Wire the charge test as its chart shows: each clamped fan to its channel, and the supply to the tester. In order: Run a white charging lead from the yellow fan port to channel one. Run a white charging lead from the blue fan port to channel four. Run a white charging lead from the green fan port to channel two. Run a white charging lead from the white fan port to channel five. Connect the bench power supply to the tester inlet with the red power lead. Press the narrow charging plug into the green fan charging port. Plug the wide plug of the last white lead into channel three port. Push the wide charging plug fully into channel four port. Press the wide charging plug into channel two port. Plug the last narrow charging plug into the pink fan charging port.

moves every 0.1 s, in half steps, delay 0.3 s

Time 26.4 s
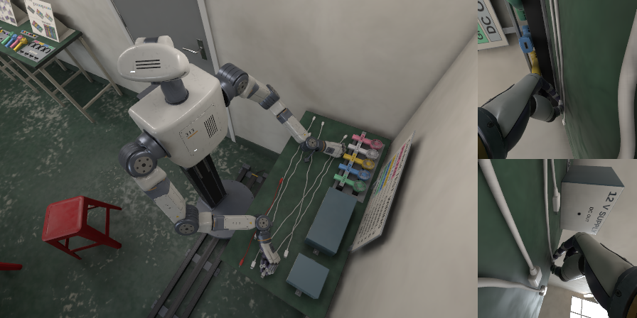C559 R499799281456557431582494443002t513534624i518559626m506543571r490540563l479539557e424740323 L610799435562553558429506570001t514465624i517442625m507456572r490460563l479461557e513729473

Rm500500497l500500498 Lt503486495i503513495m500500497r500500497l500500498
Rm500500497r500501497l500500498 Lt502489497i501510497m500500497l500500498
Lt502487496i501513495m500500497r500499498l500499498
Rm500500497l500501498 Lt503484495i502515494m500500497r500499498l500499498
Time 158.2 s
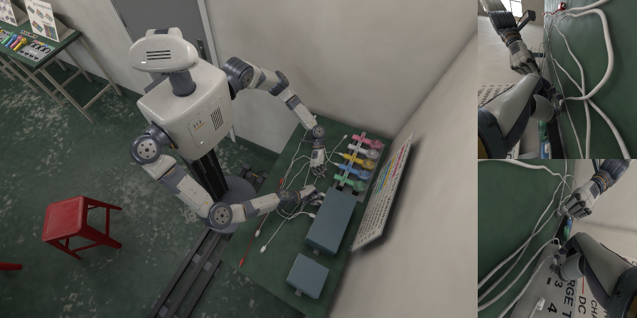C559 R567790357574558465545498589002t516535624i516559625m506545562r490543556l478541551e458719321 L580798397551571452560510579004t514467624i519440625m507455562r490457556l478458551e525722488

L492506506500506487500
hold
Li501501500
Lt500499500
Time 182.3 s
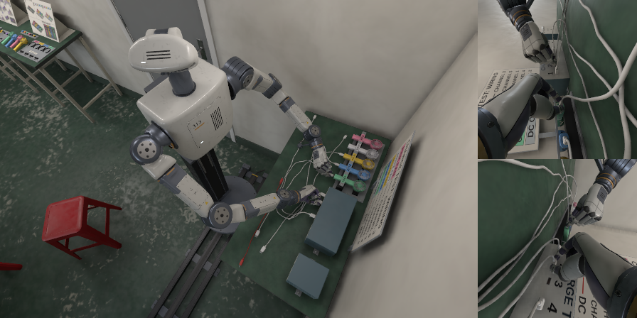C559 R567790357574558464545498589002t516534624i516559625m506545562r490543556l478541551e458719321 L586789393566559454544520588001t513464625i516442626m507454563r490457556l478458551e518726488

Ll501500500
hold
hold
hold
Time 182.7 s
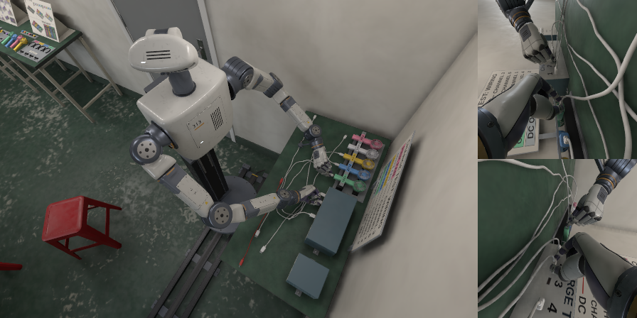C559 R567790357574558465545498589002t516534624i516558625m506545562r490543556l478541551e458719321 L586789393566559454545519587000t512463625i518442627m507455563r490457556l478458551e519725489

hold
L501500496t506479493i500521492
L499500497t506481493i500519492
L498500499t507481494
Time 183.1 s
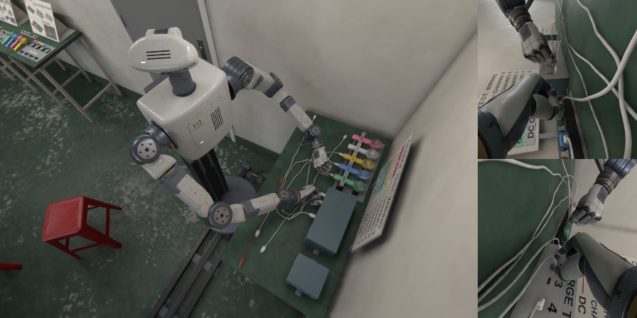C559 R567790357574558465545498589002t516534624i516558625m506545562r490543556l478541551e458719321 L586789393566559454545518588000t511463625i519443627m507455563r490457556l478458551e519725489

Lt506481494i504519493
L497500503492500504500t505483495i503516495
L496500505483498507500t503488496i501511496e468524488
Rt504536482i508464479 L497500503483498507500t503490497i500510497m500501501r500500501l500500501
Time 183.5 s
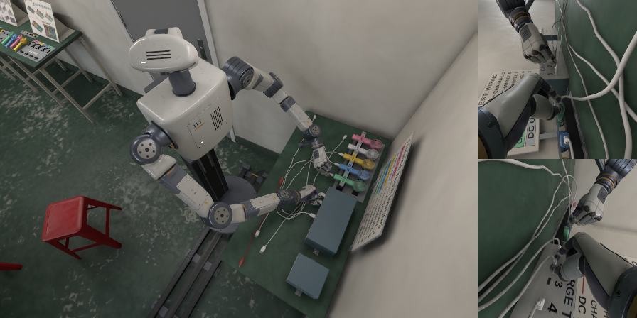C559 R567790357574558465545498589002t516534624i516558625m506545562r490543556l478541551e458719321 L586789393566559454545518588001t512464625i516442627m507455563r490457556l478458551e518725489

L499500502487500507500m500501502
Lt502489497r500501502l501501502
L500502500497500501500
hold
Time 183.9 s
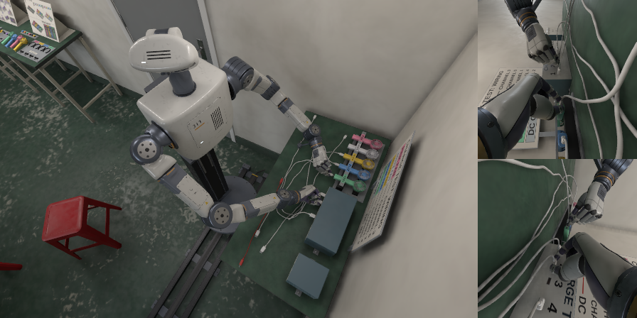C559 R567790357574558465545498589002t516535624i516559625m506545562r490543556l478541551e458719321 L585789393564557449543528586001t514464625i516441627m507455563r490457556l478458551e514729487

L500500500
hold
hold
L503500499t502487497i501513496
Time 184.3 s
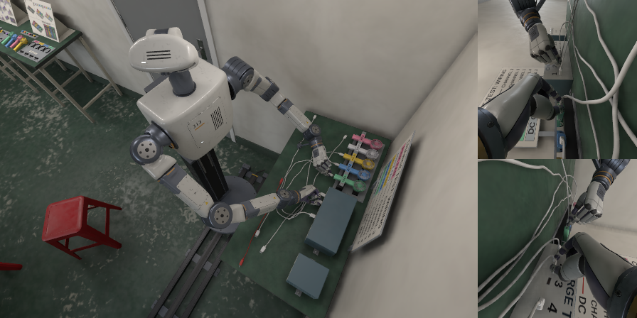C559 R567790357574558465545498589002t516535624i516559625m506545562r490543556l478541551e458719321 L585789393563557448543530585001t513464625i516441627m507455565r490458558l478459553e513729486

Lt502487496r500500499
L503500499m500500499r500499499l500499499
L503502499r500499498
L505502497
hold
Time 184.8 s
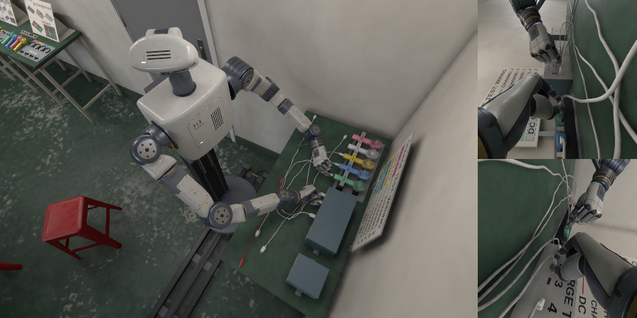C559 R567790357574558465545498589002t516535624i516559625m506545562r490543556l478541551e458719321 L585789393563557448543530585001t513464625i515441627m507455565r490458558l478459553e514729486

Lt501486496i502514495m500500499l500500499
Lt501484495i503516494
L505500497t501482494i503518493
Lt502480493i503519493
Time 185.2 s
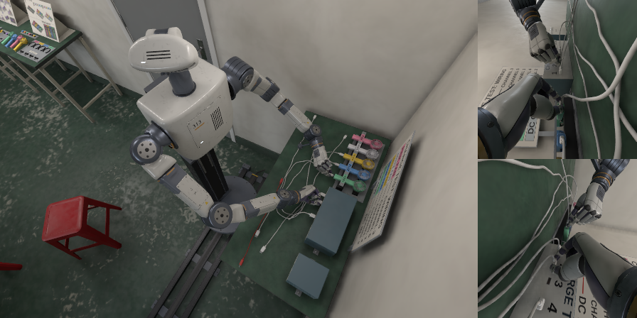C559 R567790357574558465545498589002t516535624i516559625m506545562r490543556l478541551e458719321 L586789393563557448543530585001t513464625i516442627m507455564r490457556l478458551e514729486

Lt503478492i504520492
Lt503476491i504522491
hold
Lt505478492
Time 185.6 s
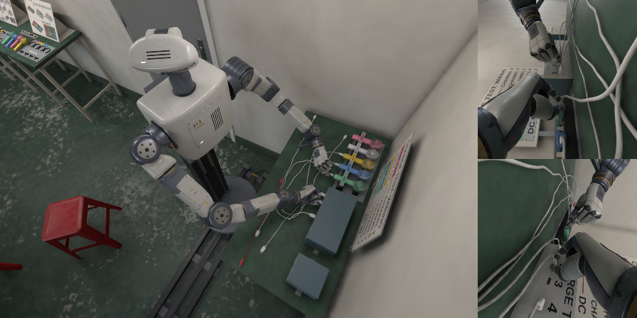C559 R567790357574558465545498589002t516535624i516559625m506545562r490543556l478541551e458719321 L586789393563557448543530585000t513464625i516442626m507455563r490457556l478458551e514729486

Lt507478492
hold
hold
L501502496503502499500
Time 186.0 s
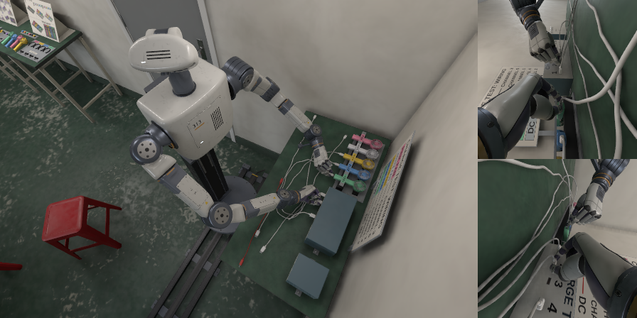C559 R567790357574558465545498589002t516535624i516559625m506545562r490543556l478541551e458719321 L586789393563557448543530585000t510463625i518443626m507455563r490457556l478458551e514729486

Lt508478492
L501502496505504497500
L501500496508508496500
L502500494513510493500
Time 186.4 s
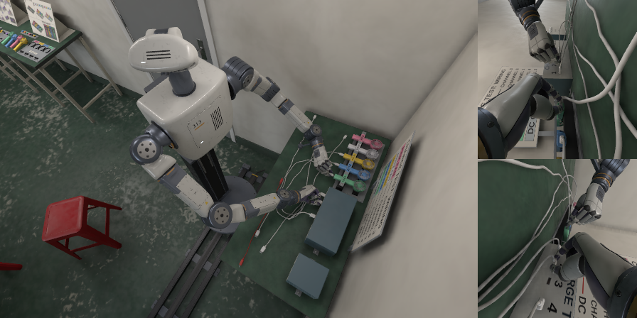C559 R567790357574558465545498589002t516535624i516559625m506545562r490543556l478541551e458719321 L586789393563557448544529585000t511463625i518443626m507455563r490457556l478458551e515729486

L502500494513512492500
L501500496513512492500
L501500496511510493500
L501500496508506496500
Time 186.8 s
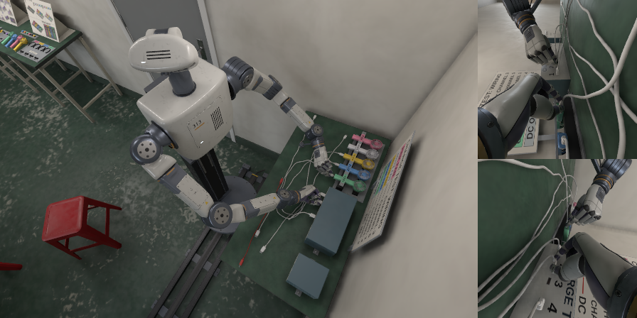C559 R567790357574558464545498589002t516534624i516559625m506545562r490543556l478541551e458719321 L586789393563559449548522585000t513464625i518442627m507455563r490457556l478458551e518727487

hold
hold
hold
hold
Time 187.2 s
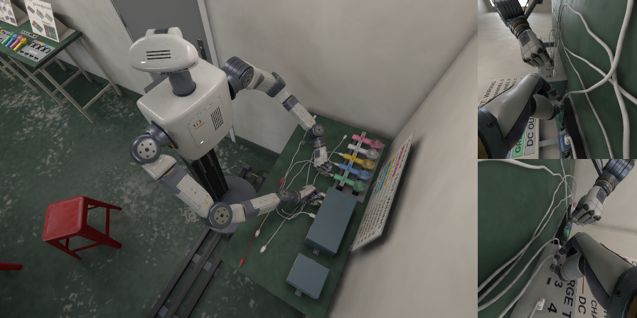C559 R567790357574558465545498589002t516535624i516559625m506545562r490543556l478541551e458719321 L586789393562559449554515583000t514464625i518442627m507455563r490457556l478458551e521724488

L501500496500502500500t504478492i502521492
L501498496500504500500
Lt504479493i500520492
L501500496499504502500t505480493i496520491
L501500498499504502500t508483494i496518492
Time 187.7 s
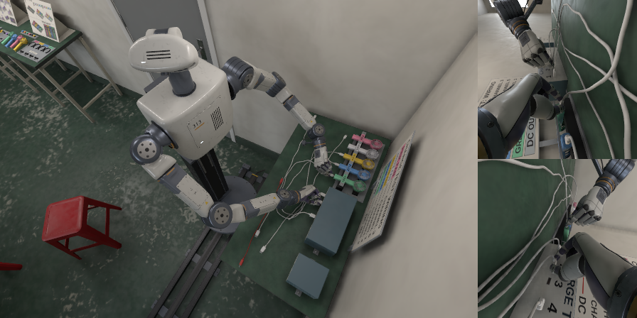C559 R567790357574558464545498589002t516534624i516559625m506545562r490543556l478541551e458719321 L586789393562559448555515582000t514463625i523443627m507455563r490457556l478458551e522723488

Lt509481493
Li501518493
Lt505480493
hold
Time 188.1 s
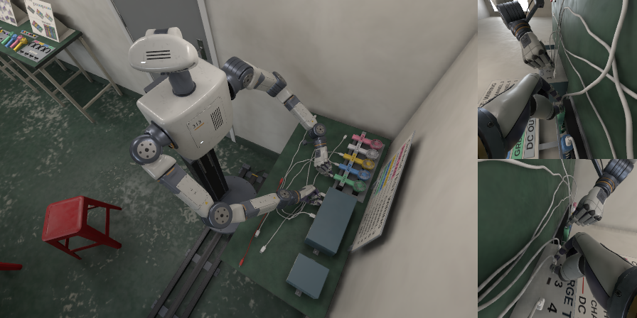C559 R567790357574558465545498589002t516535624i516559625m506545562r490543556l478541551e458719321 L586789392560560447557515581000t514464625i517442627m507455563r490457556l478458551e523723488

Lt501481494
L503500499
hold
hold
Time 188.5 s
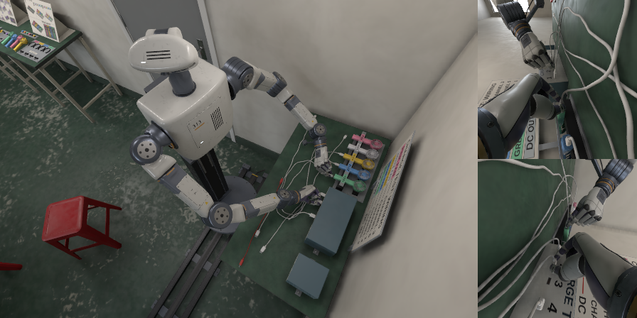C559 R567790357574558465545498589002t516535624i516559625m506545562r490543556l478541551e458719321 L586789392560560447557515581000t517464625i516442626m507455563r490457556l478458551e523723488

L501500498t500481493i503517494
L498500499t500482494
L495500503495494503500t500483494i503516495
L494500505489488507500t500485495i502514495
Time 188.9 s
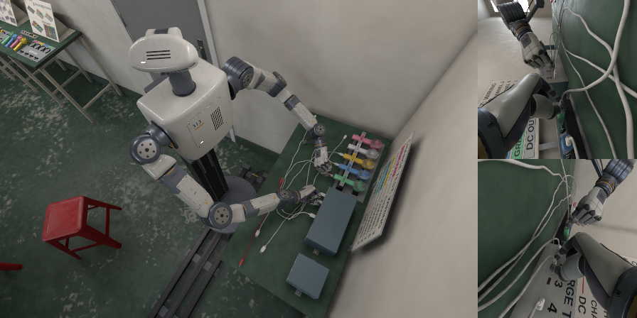C559 R567790357574558465545498589002t516535624i516559625m506545562r490543556l478541551e458719321 L586789392560560447557515581000t517464626i516442626m507455563r490457556l478458551e523723488

L494502505484484510500t500489497i501511497
L499500504485484508500t501491497i501510497m500500501r500500501l501500501
L499502502487486507500m500500502r500501502l501501502
L502500501491488503500m500500503r500501503
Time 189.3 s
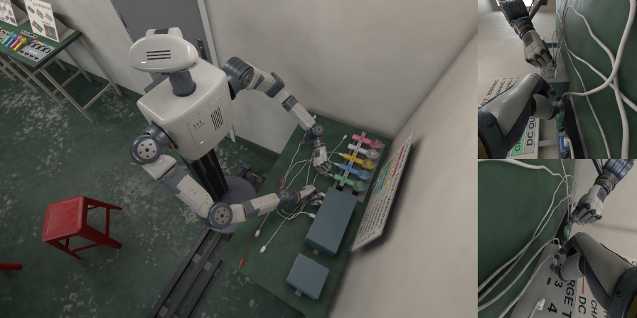C559 R567790357574558465545498589002t516535624i516559625m506545562r490543556l478541551e458719321 L585789393561559447552521583000t514464625i515441627m507455563r490457556l478458551e520724488

Ll501501502
L500500500497498501500
hold
L500500500
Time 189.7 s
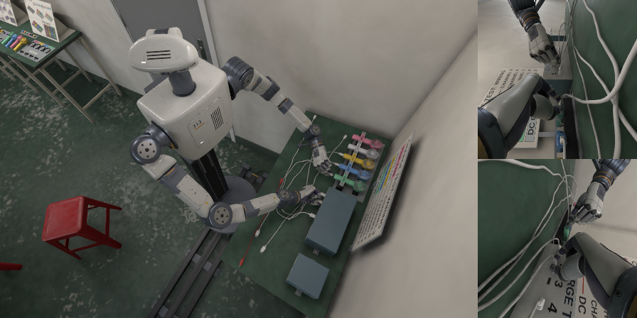C559 R567790357574558465545498589002t516535624i516559625m506545562r490543556l478541551e458719321 L585789393563557448543530585001t514464625i516441627m507456565r490458558l478459553e514728487

hold
Lt500490497m499501501
hold
hold
hold
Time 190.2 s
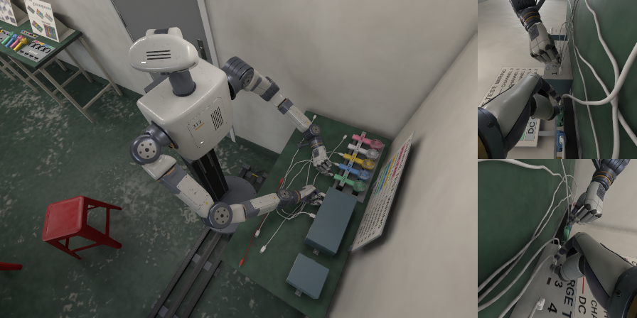C559 R567790357574558465545498589002t516535624i516559625m506545562r490543556l478541551e458719321 L585789393563557448543530585001t514464625i516441627m507456566r490458559l479460554e514729487

L501500498
hold
L503500497
hold
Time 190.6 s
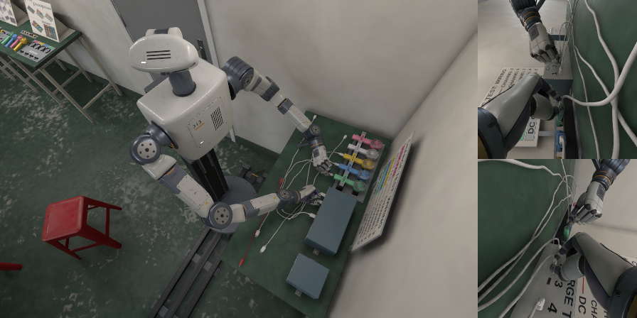C559 R567790357574558465545498589002t516535624i516559625m506545562r490543556l478541551e458719321 L585789393563557448543530585000t512464625i516441627m506456567r490458559l479460554e514729487

L503500497
hold
L505500497
hold
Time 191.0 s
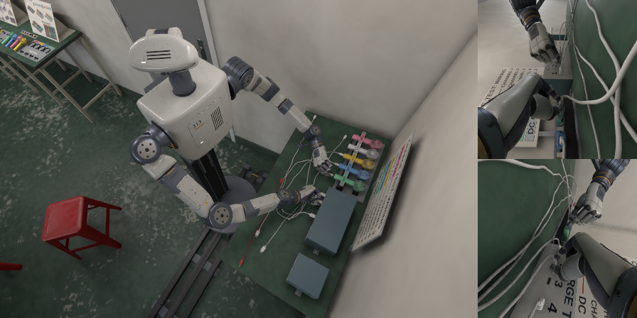C559 R567790357574558465545498589002t516535624i516559625m506545562r490543556l478541551e458719321 L586789393563557448543530585000t512464625i516441627m506456567r490458559l479460554e514729486

Lt502489497i502511496
Lt502488497i502513496m500499499r500500499l500499499
Lt502487496i502513496m500499498r500500498
Lt502485496i502514496m500500497r500499498l500499498
Lt502484495i503515495m500500497r500499498
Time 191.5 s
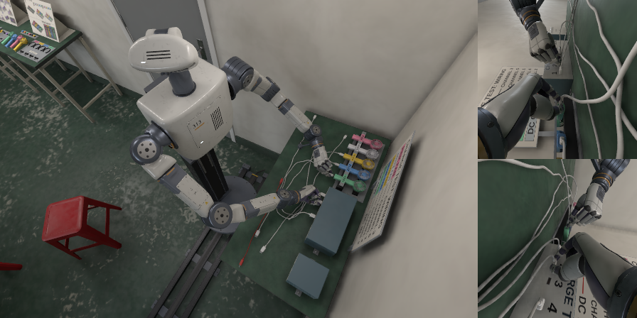C559 R567790357574558465545498589002t516535624i516559625m506545562r490543556l478541551e458719321 L586789393563557448543530585000t512464625i516442626m506456567r490458559l479460554e515729486

hold
hold
L503500497505504497500t502484495m500499499r500500499
L503500497510508495500
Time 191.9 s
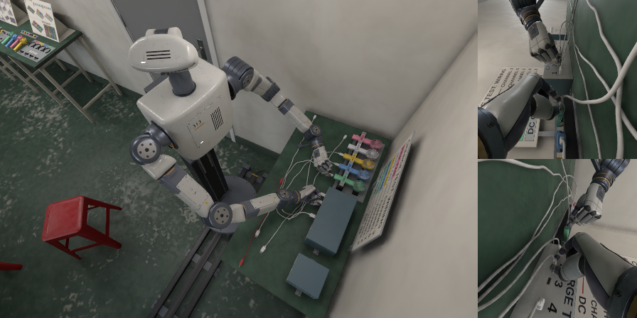C559 R567790357574558465545498589002t516535624i516559625m506545562r490543556l478541551e458719321 L586789393563557448543530585000t512464625i516442627m506456564r490457557l478459552e515729486

L504500499513512493500
L504500499513514493500t503483495
L505498497513514492500
L503498497511512491500
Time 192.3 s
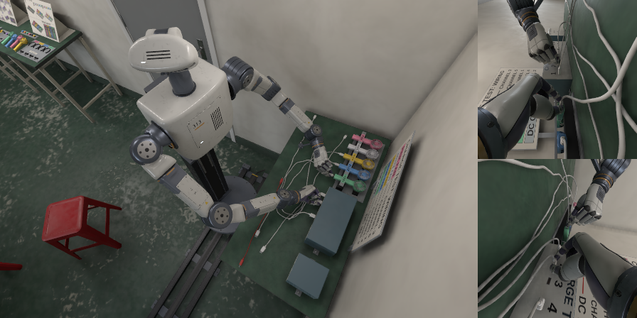C559 R567790357574558465545498589002t516535624i516559625m506545562r490543556l478541551e458719321 L586789393563558448545527585001t512464625i517442627m506455563r490457556l478459551e516728487

L503500497508508494500
hold
hold
hold
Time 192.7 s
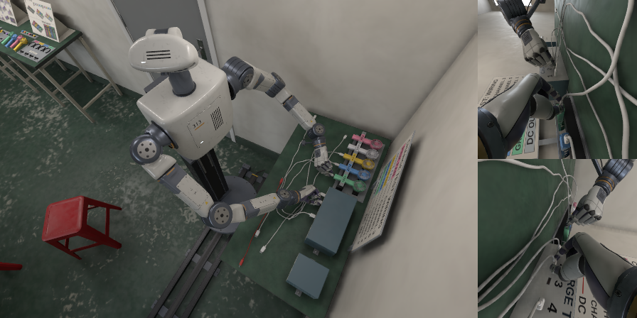C559 R567790357574558464545498589002t516535624i516559625m506545562r490543556l478541551e458719321 L586789393561559448555516582001t512464625i517442627m506455563r490457556l478459551e522723488

hold
hold
L502498494t504483495
hold
hold
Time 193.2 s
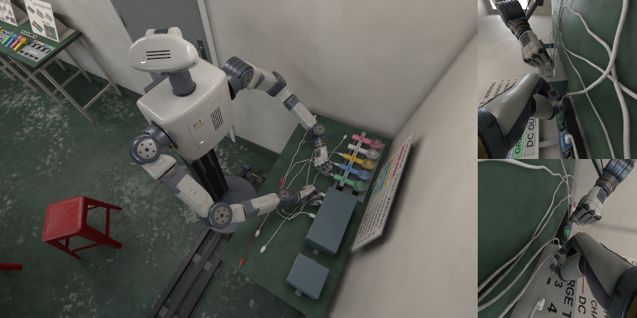C559 R567790357574558465545498589002t516535624i516559625m506545562r490543556l478541551e458719321 L586789393561560448555515582001t512464625i517442627m506455563r490457556l478459551e523723488

hold
hold
hold
hold
hold
